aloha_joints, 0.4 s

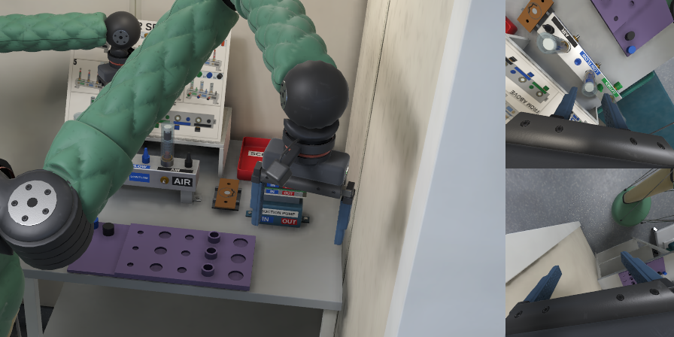R joints 121 14 53 130 49 91 26, 79 -649 564, 0 0 -100, 0 100 0, 110. L joints 86 21 -84 91 86 -94 -62, 808 -56 250, 0 0 -100, -75 66 0, 46. Torso joints 762. Base. Camera -871 -811 1272, 82 20 -54, 28 -96 7
[1.505, 0.365, -1.474, 1.584, 1.503, -1.637, -1.079, 0.42, 2.114, 0.245, 0.916, 2.263, 0.859, 1.582, 0.453, 1.00, 0.762, 0.000, 0.000, 0.000]

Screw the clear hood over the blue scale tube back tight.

[1.469, 0.363, -1.504, 1.577, 1.468, -1.594, -1.083, 0.42, 2.111, 0.245, 0.922, 2.268, 0.864, 1.578, 0.452, 1.00, 0.765, 0.000, 0.000, 0.000]
